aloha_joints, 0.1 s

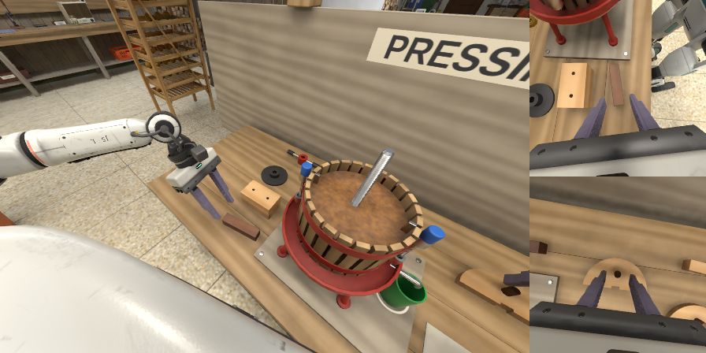R joints 105 83 -118 104 -102 65 41, 449 -480 74, 25 -7 -97, -28 -96 0, 52. L joints 57 77 -65 118 -80 74 -59, 362 259 89, -4 -40 -92, -100 9 0, 54. Torso joints 262. Base. Camera 143 31 531, 63 27 -73, 39 -92 0
[0.999, 1.340, -1.141, 2.057, -1.388, 1.288, -1.028, 0.42, 1.832, 1.450, -2.056, 1.823, -1.772, 1.142, 0.709, 0.41, 0.262, 0.000, 0.000, 0.000]

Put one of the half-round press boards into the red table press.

[0.999, 1.340, -1.141, 2.057, -1.388, 1.288, -1.028, 0.42, 1.768, 1.413, -2.078, 1.778, -1.789, 1.055, 0.721, 0.35, 0.262, 0.000, 0.000, 0.000]
